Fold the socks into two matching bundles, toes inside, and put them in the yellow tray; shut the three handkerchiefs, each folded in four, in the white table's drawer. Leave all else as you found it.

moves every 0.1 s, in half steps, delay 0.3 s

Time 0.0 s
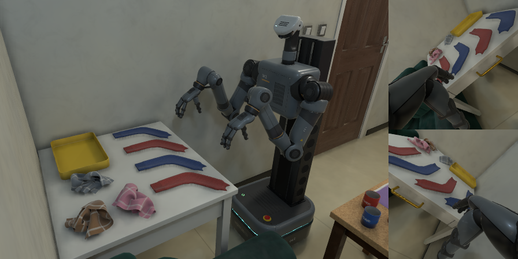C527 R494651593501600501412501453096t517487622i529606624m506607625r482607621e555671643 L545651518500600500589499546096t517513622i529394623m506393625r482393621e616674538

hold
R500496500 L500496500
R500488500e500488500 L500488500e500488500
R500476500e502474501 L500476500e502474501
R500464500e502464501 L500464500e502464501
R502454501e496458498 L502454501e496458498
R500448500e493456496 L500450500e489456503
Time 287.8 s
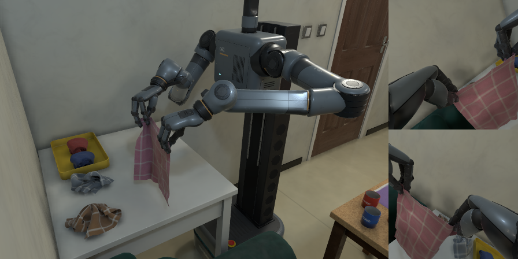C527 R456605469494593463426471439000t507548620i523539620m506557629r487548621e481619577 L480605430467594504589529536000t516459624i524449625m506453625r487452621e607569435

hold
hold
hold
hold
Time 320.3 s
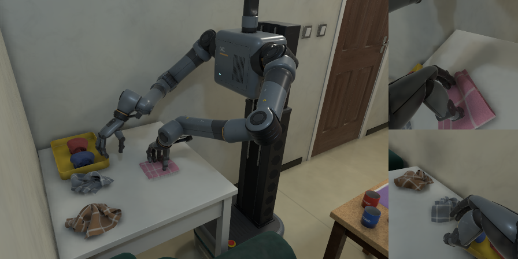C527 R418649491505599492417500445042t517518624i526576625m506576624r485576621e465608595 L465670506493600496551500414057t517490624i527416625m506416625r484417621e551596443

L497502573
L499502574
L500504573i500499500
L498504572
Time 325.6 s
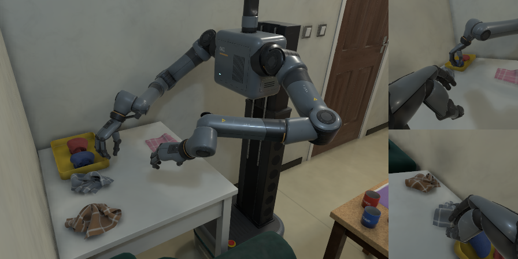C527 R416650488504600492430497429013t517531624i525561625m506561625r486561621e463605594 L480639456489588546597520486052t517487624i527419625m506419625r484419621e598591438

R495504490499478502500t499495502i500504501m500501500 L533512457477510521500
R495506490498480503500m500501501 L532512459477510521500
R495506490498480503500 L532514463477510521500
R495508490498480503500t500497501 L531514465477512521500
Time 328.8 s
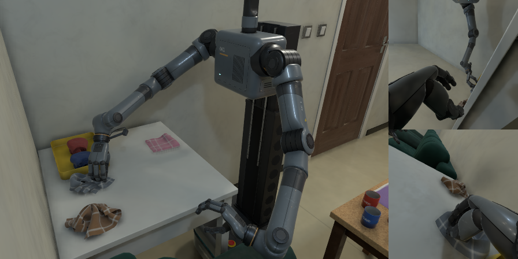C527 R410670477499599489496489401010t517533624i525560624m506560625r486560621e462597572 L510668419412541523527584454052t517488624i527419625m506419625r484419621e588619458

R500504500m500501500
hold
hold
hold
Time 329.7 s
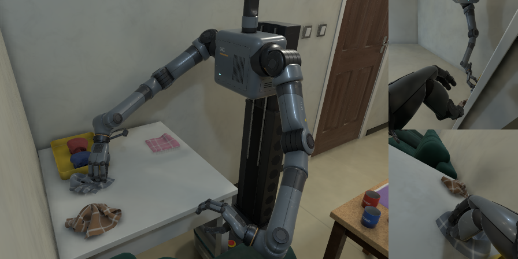C527 R410670477499599489496489401010t517534624i525560624m506560624r486560620e462597573 L510668419412541523527584454052t517488624i527419625m506419625r484419621e588619458

R567504518510514499500t500499500
R570504515506516499500m500500501
R571504511501518498500
R571504506501518498500t501500500
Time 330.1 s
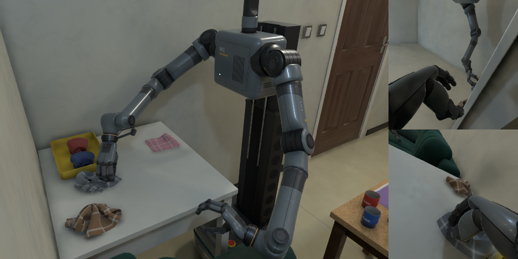C527 R421670480499600497488497401011t516533623i525560624m506561624r486560621e461601583 L510668419412541523527584454052t517488624i527419625m506419625r484419621e588619458

R571506504501520498500
R572506497498522499500
R571506492500524500500m500501500
R570506489501524498500
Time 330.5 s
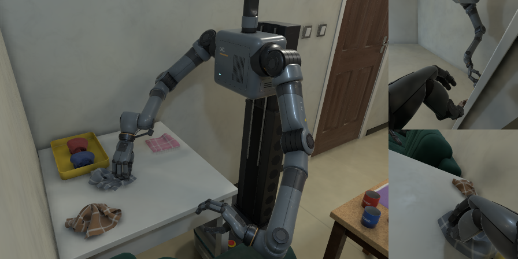C527 R434670482499600498476498403011t516533623i525560624m506560625r486560621e464607590 L510668419412541523527584454052t517488624i527419625m506419625r484419621e588619458

R569506484501524498500
R568506478501526498500
R566506473500526500500
R564506469500524500500t501499501
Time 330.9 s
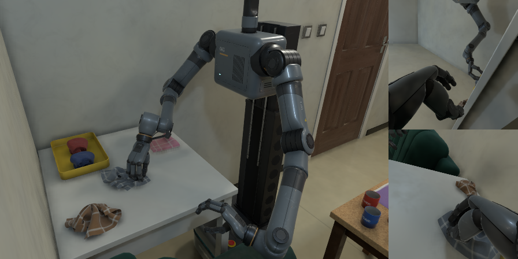C527 R449670479499600498459497409010t516534623i525560624m506560625r486560621e473615592 L510668419412541523527584454052t517488624i527419625m506419625r484419621e588619458

R561506465500522500500
R559506461500520500500
R557506457501518498500
R553506453500518500500
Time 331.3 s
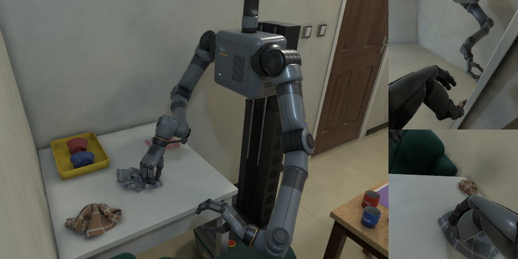C527 R462670473499600498443497418010t516534623i525560624m506560625r486560621e483622585 L510668419412541523527584454052t517488624i527419625m506419625r484419621e588619458

R549504451500518500500
R548504449500520500500
R545504446500518500500t502499500
R544504445500514500500
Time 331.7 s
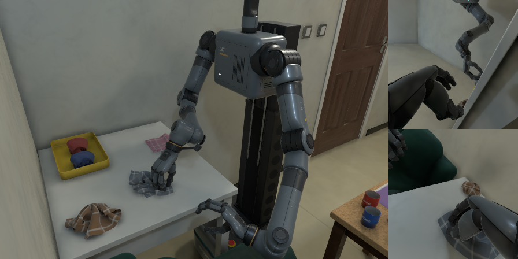C527 R475670462499600498431498428010t517534624i525560624m506560625r486560621e493623571 L510668419412541522528584454052t517488624i527419625m506419625r484419621e588619458

R540504443500512500500e516466437
R527504460500508500500t501498500e492466455
R515504476498506499500e486474473
R513504480498504499500e491478476
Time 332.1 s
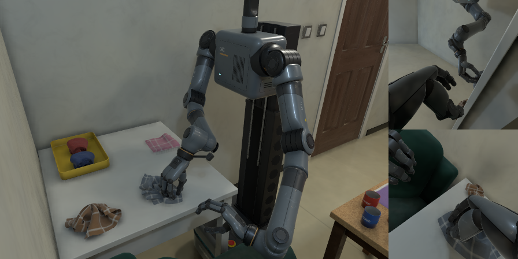C527 R483670452499600499424498435010t518534624i525560624m506560625r486560621e499620561 L510668419412541522528584454052t517488624i527419625m506419625r484419621e588619458

R511504483t500499500e492480479 L500500500
R514504478500504500500e495474474
R517504473500506500500e498466466
R513502480e492472474
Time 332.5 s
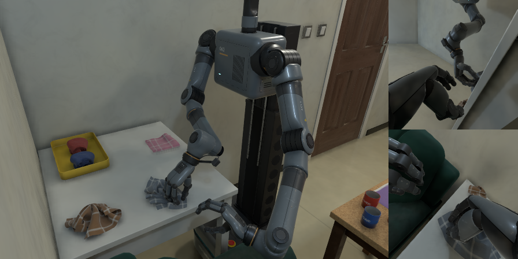C527 R487670446499600499421498438011t518533623i525560624m506560624r486560621e498614552 L510668419412541522528584454052t517488624i527419625m506419625r484419621e588619458

R506502490t500499500r500499500
R501504494t500505499i500498499m500499499r500495500e497490493
Rt501509498i500495499m500497499
Rt501513496i499493498m500497499
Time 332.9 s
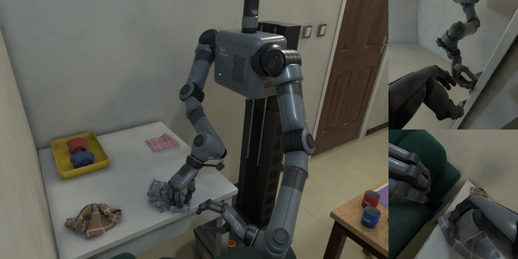C527 R489670441498600499420498441011t517533623i525560624m506560624r486560621e496607546 L510668419412541523527584454052t517488624i527419625m506419625r484419621e588619458

Rm500497499
Rt500505498i500497499m500498500r500498500
R501500503t500499501i500500501m500500501
Rt500496502i500501501
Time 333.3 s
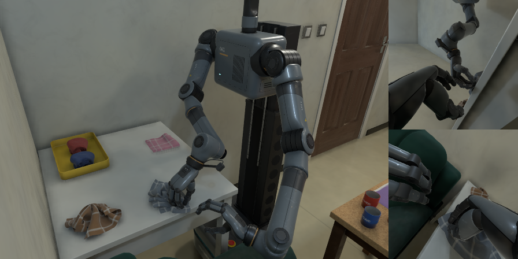C527 R489670441498600499420498441000t518542621i524555623m506558623r487556621e496606545 L510668419412541523528584454052t517488624i527419625m506419625r484419621e588619458

Rt500496502i500501501
Rr500498500
R500502500t500497501i500501500
Ri500501500
R503502495498500499500t500497501
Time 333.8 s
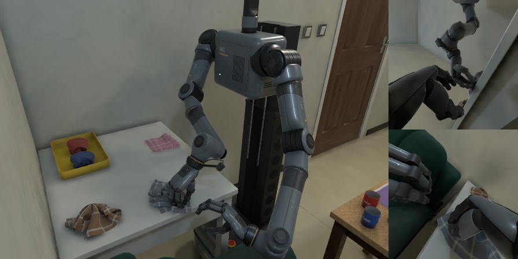C527 R490670441498600499420498441000t517540622i524556624m506557624r487554621e496607545 L510668419412541523527584454052t517488624i527419625m506419625r484419621e588619458

R507502488498498499500e499486490
R500500500500500500500i500501501e500500500
hold
hold
hold
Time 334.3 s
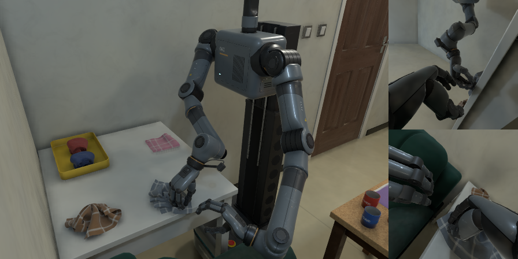C527 R490670440498600498420498440002t517538623i524557624m506557624r487552621e496606544 L510668419412541523527584454052t517488624i527419625m506419625r484419621e587619458

hold
R501498498
R505488491497498498500t499496501i500503500m500503501r500503500e489492498
R509472485494494494500t499488501i501511500m500511501r499509500e474482496
R508454484487490490500t499481501i502519500m500518501r498519500e453478504
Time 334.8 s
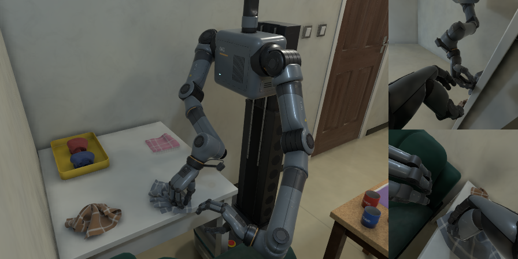C527 R490670440498600498420498441002t518538623i524557625m506557624r487552621e496606545 L510668419412541523527584454052t517488624i527419625m506419625r484419621e588619458

R505446489483490485500t500481500i502519500m500515500r498522500e437476518
R490448508481494481500i501512500m500512500e426484536
R478456529478498479500r499510500e428500559
R463460545478502479500m500504500
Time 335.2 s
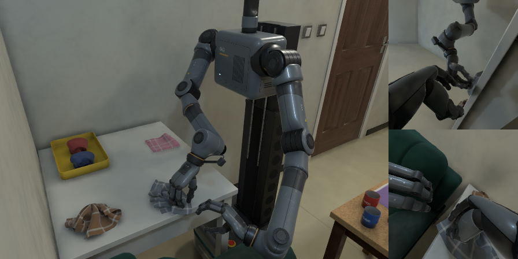C527 R492663437504600491422498437029t516524624i526570625m506570625r486564621e487602546 L510668419412541523527584454052t517488624i527419625m506419625r484419621e588619458

R455464554479502477500
R451470557478500479500e462530596
R449474556478500479500
R454478552478502479500
